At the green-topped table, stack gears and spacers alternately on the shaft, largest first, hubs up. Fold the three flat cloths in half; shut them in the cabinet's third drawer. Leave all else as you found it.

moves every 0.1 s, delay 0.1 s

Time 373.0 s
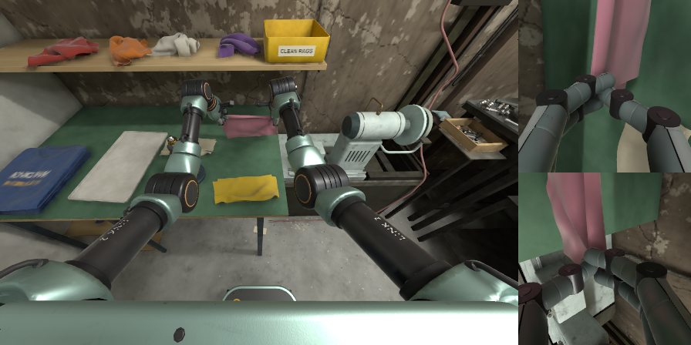C552 R520612417500578563500437578000t500484642i512490641m488497643e538585304 L463614415515579559505559420000t500502644i512502646m488492644e450592304 E500552

hold
hold
hold
hold
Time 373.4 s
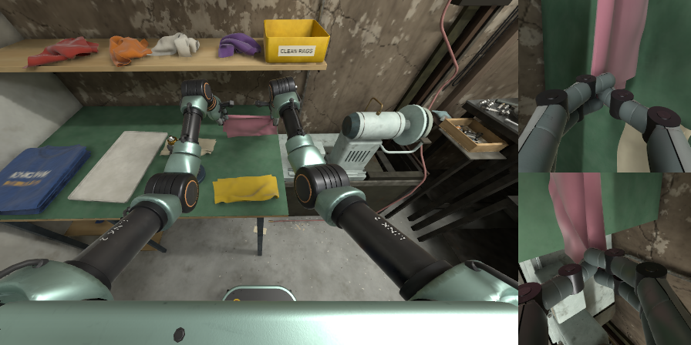C552 R520612417500578563500437578000t500484642i512490641m488497643e538585304 L463614415515579559505559420000t500502644i512502646m488492644e450592304 E500552

hold
hold
hold
hold
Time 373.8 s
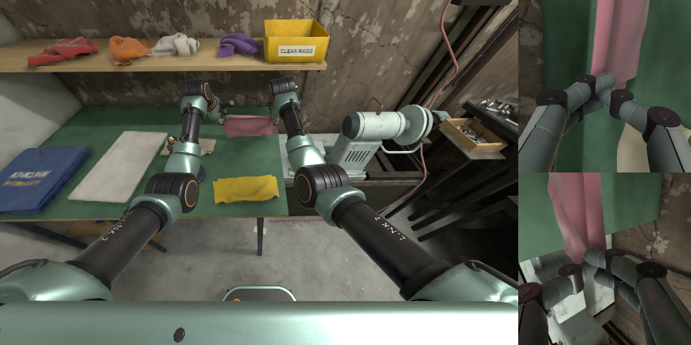C552 R520612417500578563500437578000t500485642i512490641m488497643e538585304 L463614415515579559505559420000t500502644i512502646m488492644e450592304 E500552

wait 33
L500499498
R501501498 L501501497
R501504498 L501503497
R501508497 L500505496500501500500
R501510496 L500508495
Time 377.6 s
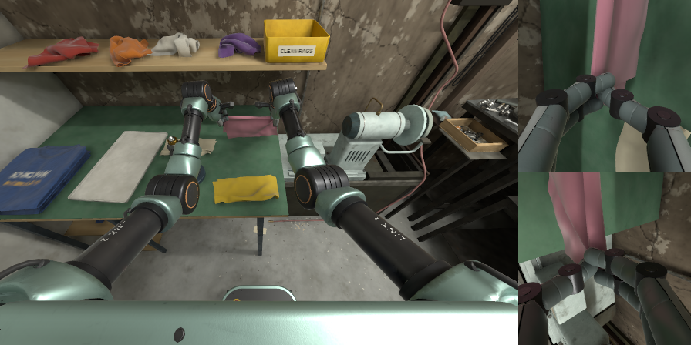C552 R520614417500578563500437578000t500485642i512490641m488497643e538585304 L464615415515579559505559420000t500502644i512502646m488492644e451593304 E500552

R500513495499500500500 L500511494500500499500
R500514494499500501500 L500511493500500499500
R501515493499500501500 L500512492
R502514492498500501500 L500512492500500499500
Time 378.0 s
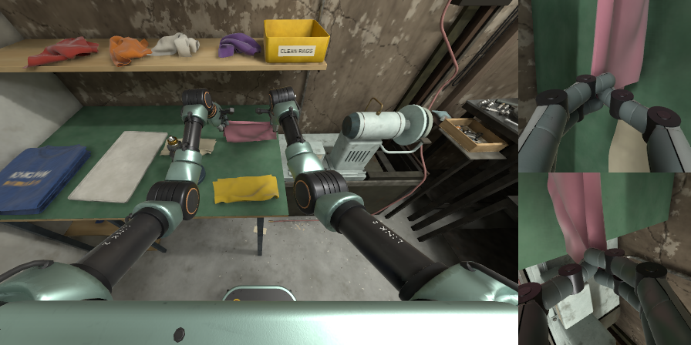C552 R520620415499579562501438579000t500485642i512490641m488497643e538588303 L463621412516579559505559419000t500502644i512502646m488492644e450597302 E500552

R501514491498500501500 L501512491
R501514491498499502500 L500512491
R501511492 L500510492500501500500
R501509492499500501500 L500508493
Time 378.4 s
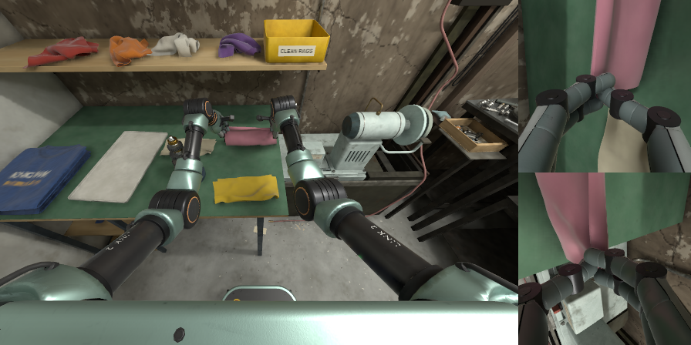C552 R520627412497580559501441580000t500485642i512490641m488497643e538593300 L464626409517579559506559419000t500502644i512502646m488492644e450602298 E500552

R500507493499500501500 L500505495500500499500
R500504495 L500503496
R501501497
hold
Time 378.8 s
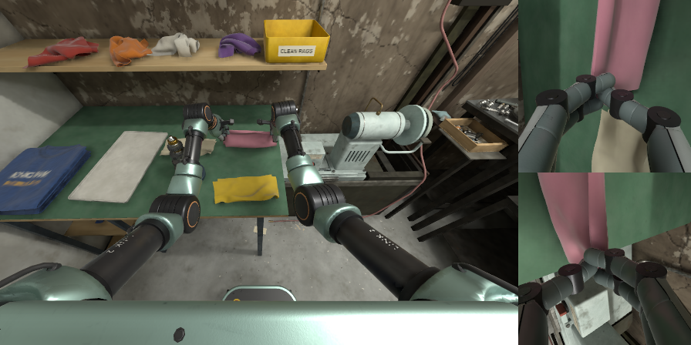C552 R520630410496581559502441581000t500485642i512490641m488497643e538596299 L464629407518579559506559419000t500502644i512502646m488492644e450604296 E500552

L500499499
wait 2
B499500500
B490500500
R500499498 B476500500
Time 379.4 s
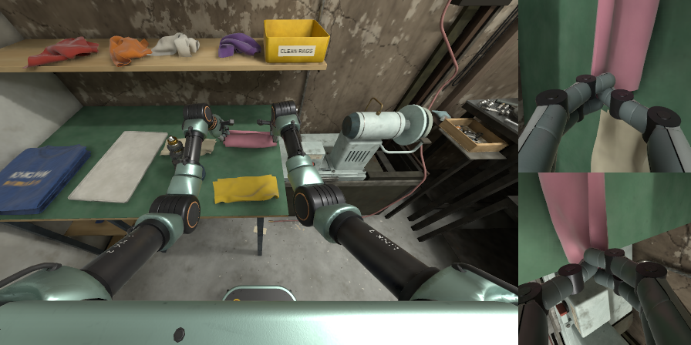C552 R520630410496581558502442581000t500485642i512490641m488497643e538596298 L463629407518579559506559419000t500502644i512502646m488492644e450604296 E500552

R500497495500500500500 B461500500
B454500500
B454500500
B464500500
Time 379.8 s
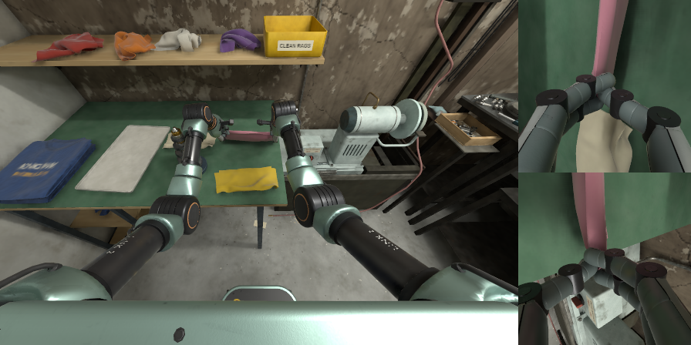C552 R520630409496581558502442581000t500485642i512490641m488497643e538596298 L463629407518579559506559419000t500502644i512502646m488492644e450605295 E500552

B479500500
hold
hold
hold
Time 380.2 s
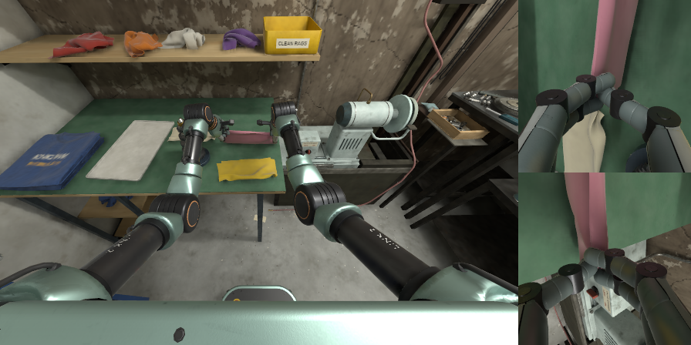C551 R520630411496581558502442581000t500485642i512490641m488497643e538595301 L463629409518579559506559419000t500502644i512502646m488492644e450604298 E500552

hold
hold
hold
hold
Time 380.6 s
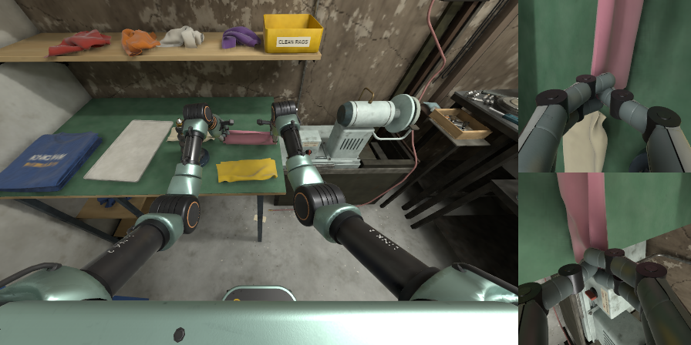C552 R520630410496581558502442581000t500485642i512490641m488497643e538596299 L463629407518579559506559419000t500502644i512502646m488492644e450605296 E500552

hold
hold
hold
hold
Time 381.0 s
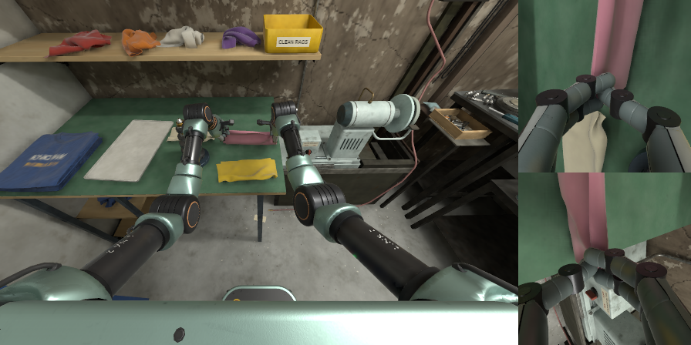C552 R520630410496581558502442581000t500485642i512490641m488497643e538596298 L463629407518579559506559419000t500502644i512502646m488492644e450604296 E500552

hold
hold
hold
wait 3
R500500497500500501500 L500501497
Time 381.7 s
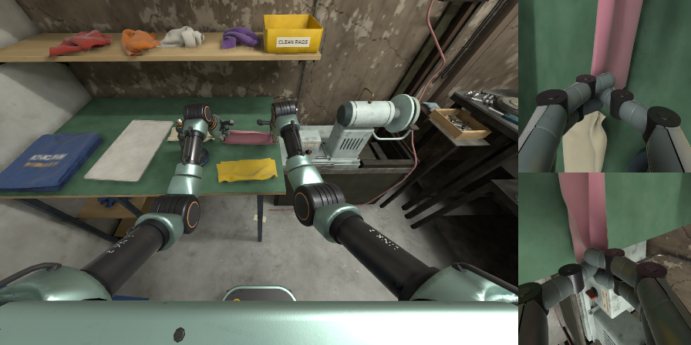C552 R520630410496581558502442581000t500485642i512490641m488497643e538596299 L463629407518579559506559419000t500502644i512502646m488492644e450604296 E500552

R501502495 L500503496
R501505493499499502500 L500506494
R501506492499498504500 L501507492499500501500
R501507490499498504500 L501510490
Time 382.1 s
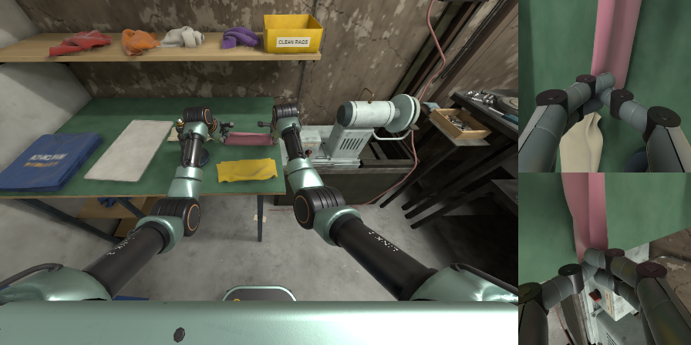C552 R520632408493582557502443582000t500485642i512490641m488497643e538597297 L463632406518579559506559419000t500502644i512502646m488492644e450606295 E500552

R501509489498499504500 L501511490
R501509490498499505500 L500511490
R501509490498498505500 L500511490499500501500
R501509490499498504500 L501511490
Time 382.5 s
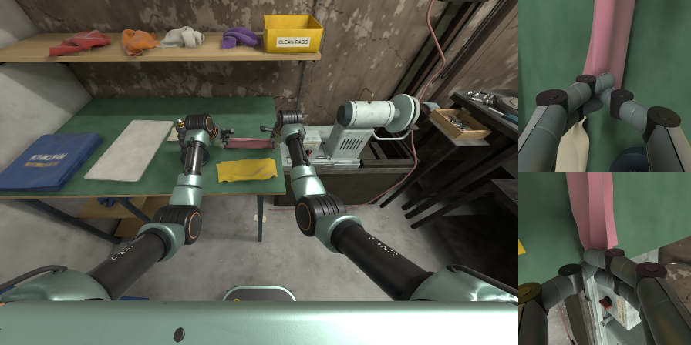C552 R520636404486582555505445584000t500485642i512490641m488497643e540602295 L463637402517580558505558419000t500502644i512502646m488492644e450610291 E500552

R501510490499499504500 L501511490500499501500
R501510490498499504500 L500511489
R501509491499498504500 L500510489
R501509491499499503500 L500510490500500501500
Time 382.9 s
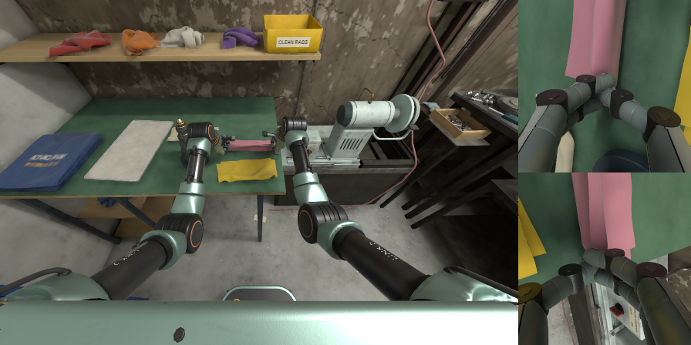C552 R520641400480583553506447585000t500485642i512490641m488497643e542606292 L464642398516580557505557418000t500502644i512502646m488492644e451614287 E500552

R500507492499499503500 L500509492
R500505494 L500506494
R501504496499499502500 L500504495
L500502497
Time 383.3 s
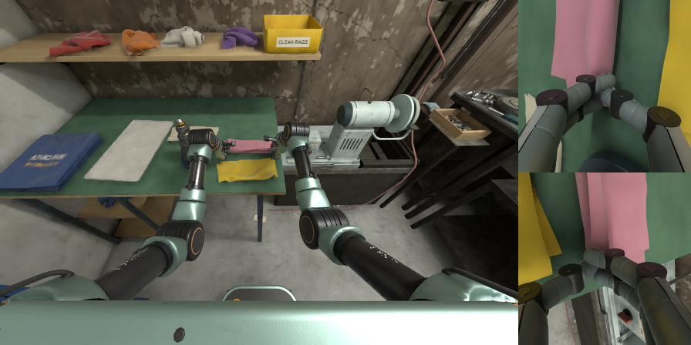C552 R520644398476582551507449586000t500485642i512490641m488497643e543609289 L464646395515580558505558418000t500502644i512502646m488492644e452616284 E500552

R501500498500500500500
L500499499
hold
hold
hold
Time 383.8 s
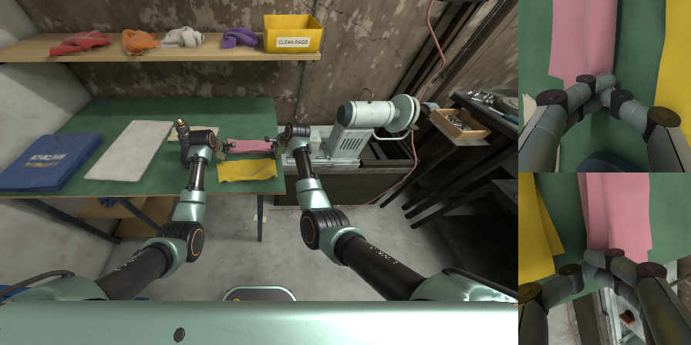C552 R520645397475582551507449586000t500485642i512490641m488497643e544610289 L464646394515580557505557418000t500502644i512502646m488492644e452617283 E500552

R500497499t500509497i500499499m500495498 L500497499t500487492i500511494m500507497
R500496499t500501500i500514503m500510501 L500496499t500502498i500495499m500497500
R500495499t500490503i500528505m500525504 L500495499t500520501i500480500m500484502
R500495499t500486503i500533505m500528503 L500495499t500525502i500474501m500480503
R500495499t500486503i500528503m500524502 L500495499t500525502m500482502
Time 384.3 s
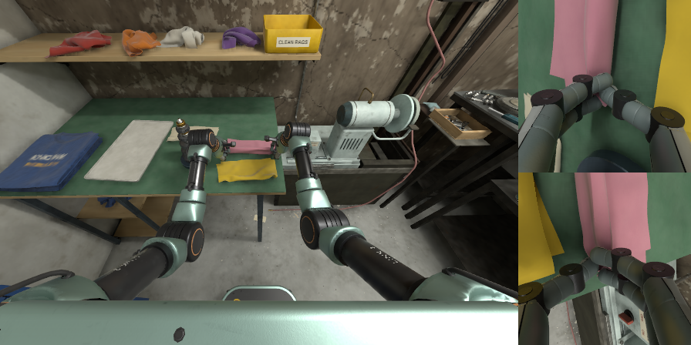C552 R520644397475583551507449586001t500484643i512500644m488505644e543609289 L463645394515581557505557418000t500506643i512497645m488488645e452617283 E500552

R500495499t500493501m500513501 L500496499t500513501i500485501m500491501
R500495499 L501496499
R500495499m500502500 L501495499i500496500
R501496499 L500495499
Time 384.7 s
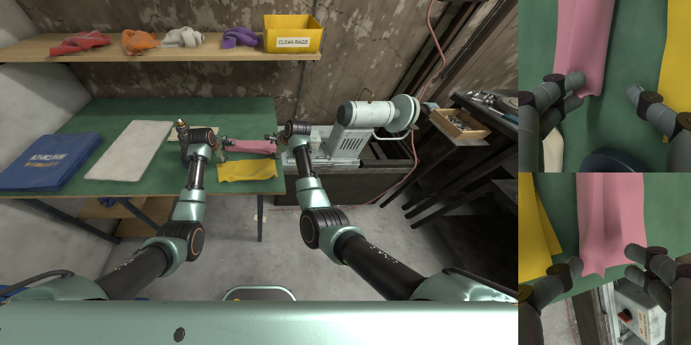C552 R520642397475583551507449586039t500471645i512527647m488527647e543609289 L463644394515580557505557418039t500529646i512474647m488472647e452617283 E500552

R501495499 L500495499
R500494499 L500494499
R500493499 L500493499
R500492499 L500492499
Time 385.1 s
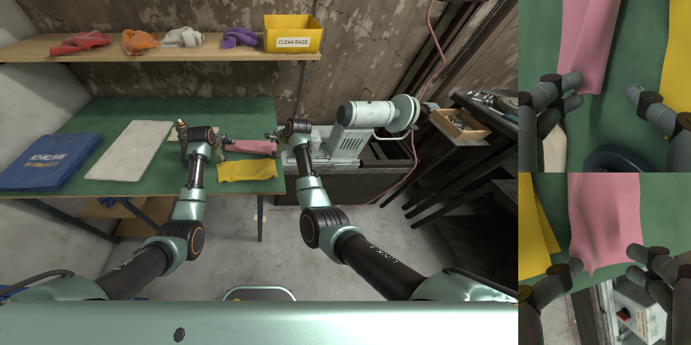C552 R520641397475582551507449586040t500471645i512528647m488528647e543609290 L463642394515580557505557418040t500529646i512472647m488472647e452616284 E500552

R500492499 L500492499
hold
hold
hold
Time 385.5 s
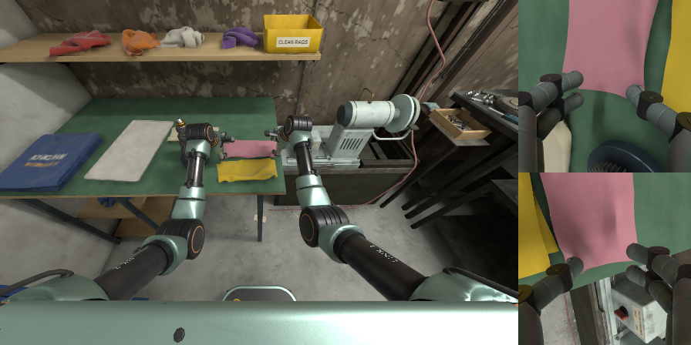C552 R520638397475582551507449586040t500471645i512528647m488528647e543608290 L463640394515580557505557418040t500529646i512472647m488472647e452616284 E500552

hold
L500497502502500501500
L500496505503499502500
L499495508503499502500
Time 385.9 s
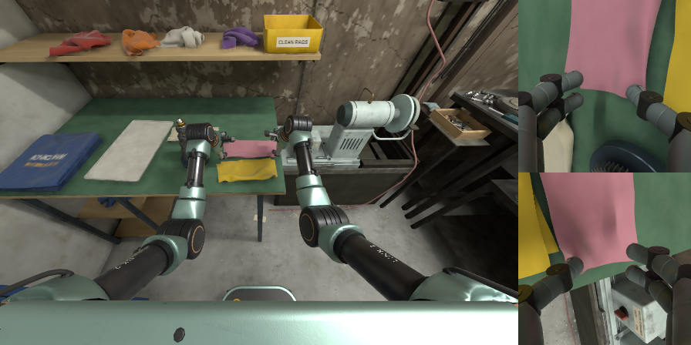C552 R520638397475583551507449586040t500471645i512528647m488528647e543608290 L463639395514580559504559419040t500529646i512472647m488472647e452616284 E500552

L498494511504499502500
L497494514505499503500
L497495517506498504500
L497497517507498504500
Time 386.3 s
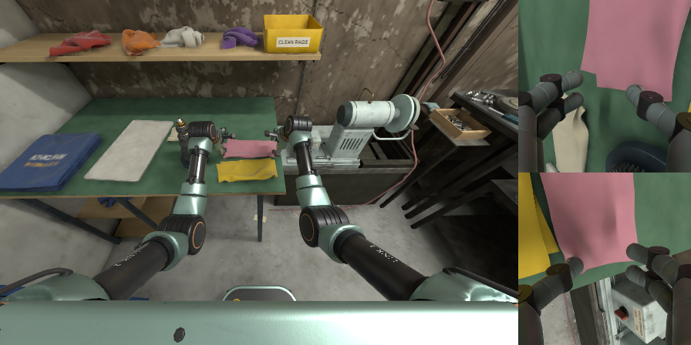C552 R520638397475583551507449586040t500471645i512528647m488528647e543608290 L462637401510576564503564423040t500529646i512472647m488472647e453614286 E500552

L496498518508498504500
L495500518506498503500
L495502520503499502500
L495506518
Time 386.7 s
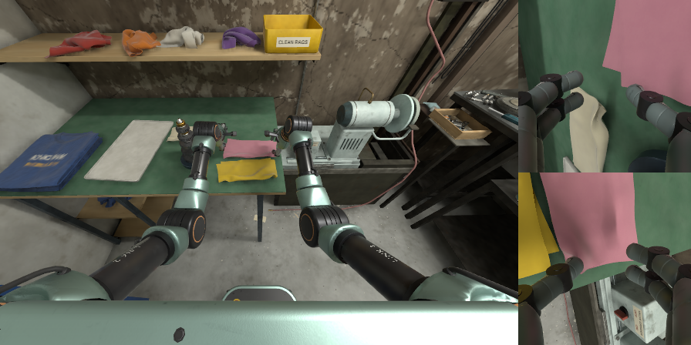C552 R520638397475582551507449586040t500471645i512528647m488528647e543608290 L460637410504571571502571429040t500529646i512472647m488472647e453611290 E500552

L495509515501500500500
L496510509
L498509502
L500507499
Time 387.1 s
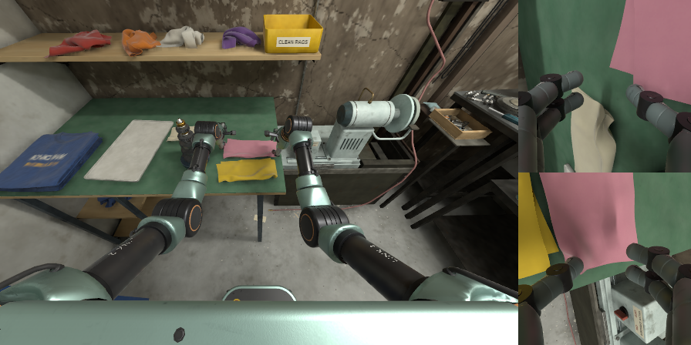C552 R520638397475583551507449586040t500471645i512528647m488528647e543608290 L458642416504570571502571430040t500529646i512472647m488472647e451606295 E500552

L501506498
hold
L500500499
L500499499
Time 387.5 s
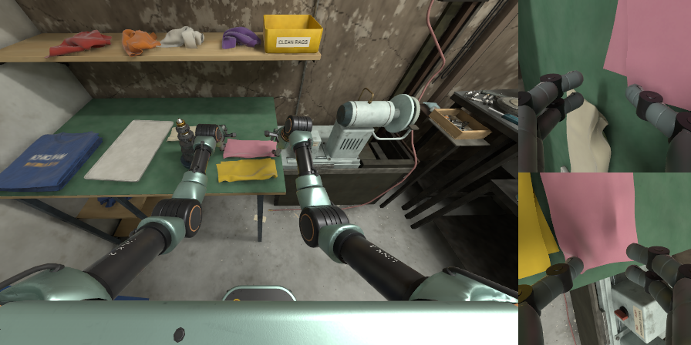C552 R520638397475583551507449586040t500471645i512528647m488528647e543608290 L458644416504570571502571430040t500529646i512472647m488472647e451606295 E500552

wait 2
L501499500
L501499502
L502499504
L502499505
L502499506
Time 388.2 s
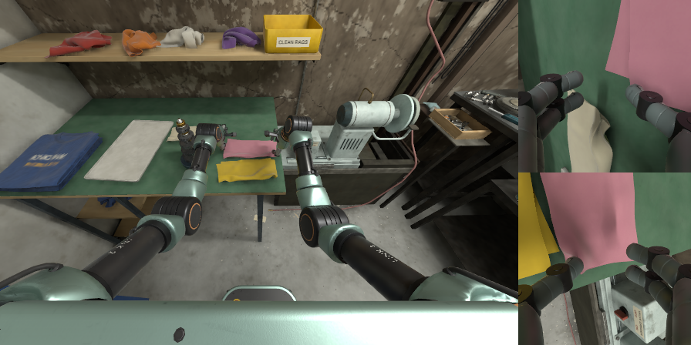C552 R520638397475583551507449586040t500471645i512528647m488528647e543608290 L459644417504570571502571430039t500529645i512472647m488472647e451605296 E500552

L502499506
L502498505
L502499505t500501500
L502499506500500500500
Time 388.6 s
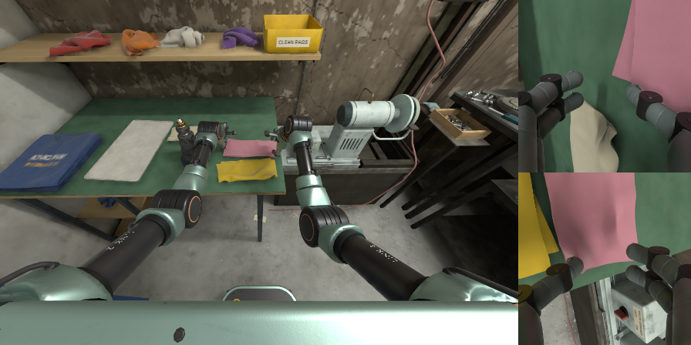C552 R520638397475583551507449586040t500471645i512528647m488528647e543608290 L459644420504570571502571430039t500529645i512472647m488472647e451601299 E500552

L502499505
L502499505
L502499505
L502498504500500500500
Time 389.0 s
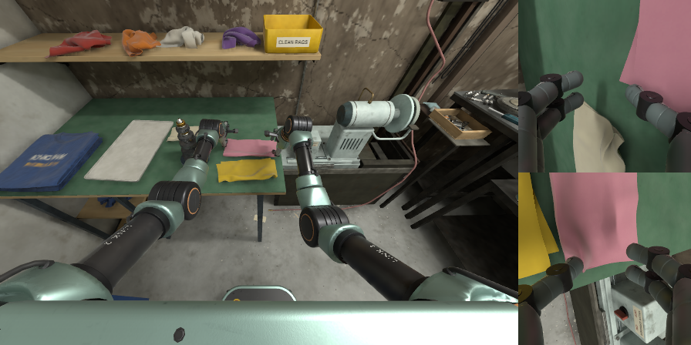C552 R520638397475582551507449586040t500471645i512528647m488528647e543608290 L460644423504570571502571430039t500529645i512472647m488472647e451596302 E500552

L501499502
Lt500502501
L500498499
hold
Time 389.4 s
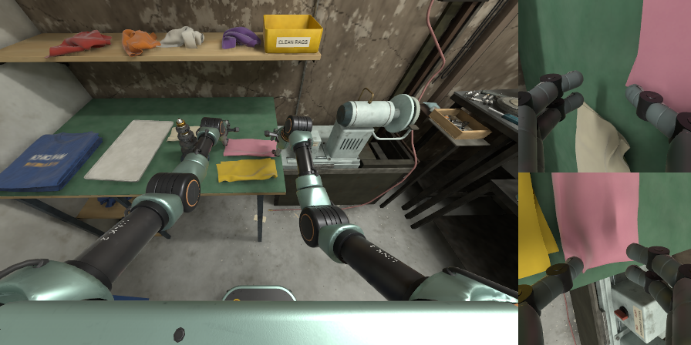C552 R520638397475582551507449586040t500471645i512528647m488528647e543608290 L461644425504570571502571430040t500529645i512472647m488472647e451592305 E500552

hold
Lt500501500
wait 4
R502496498 L500494497t500509500i500493500m500493500
R505492498 L500489496t500514500i500490500m500490500
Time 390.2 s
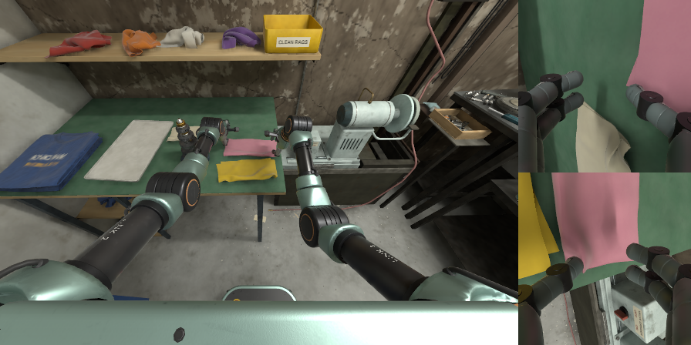C552 R520638397475583551507449586040t500471645i512528647m488528647e543608290 L461644425504570571502571429040t500530646i512472647m488472647e451592305 E500552

R507490496 L500482494t500511500
R509487495 L500479492t500504500
R512487492 L501480488501500499500t500499500
R514487491501500500500 L501483483502501498500
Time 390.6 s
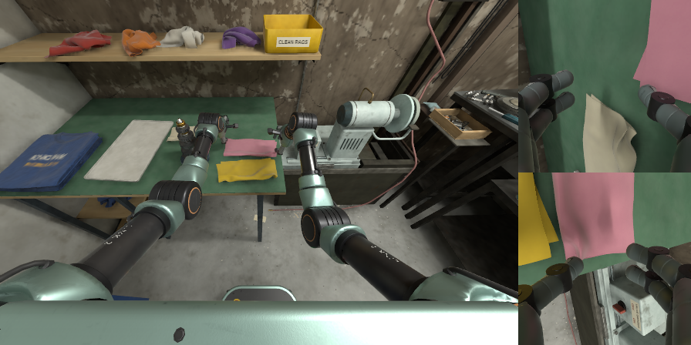C552 R524634396475582551507449586040t500471645i512528647m488528647e544609290 L461637423504570571502571430061t500541646i512463647m488463647e452596302 E500552

R516488487502501500500 L500486475503502497500
R520489483502501499500 L500486466504502496500
R521491480502501499500 L500488459505502496500
R521492478503501499500 L501490455505502495500
